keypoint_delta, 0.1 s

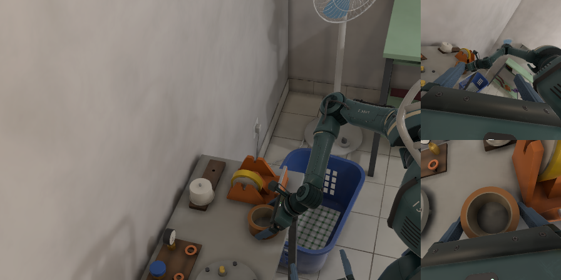R 41 1384 1061, -64 75 18, 30 2 96, 110. L 152 1116 725, -2 7 100, 95 -32 5, 110. Base. Camera 1408, -6 69 72, 100 9 0

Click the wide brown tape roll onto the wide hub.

R500499501507501521493502475
